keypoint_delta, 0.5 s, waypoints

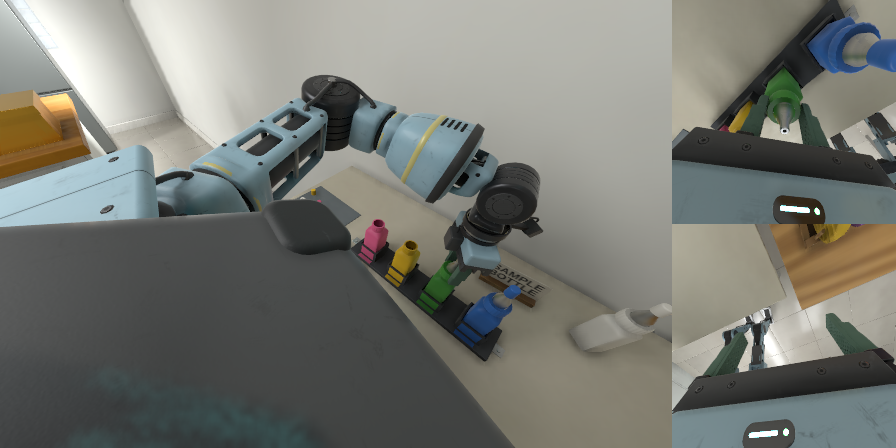R 413 309 -252, 1 100 0, 52 -1 -85, 110. L 251 415 259, 0 100 0, -22 0 -98, 43. Base. Head 58 47. Camera 560, 0 73 69, 100 0 0

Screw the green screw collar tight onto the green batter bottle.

R500500500 L501501499553501503443500501 B500500500
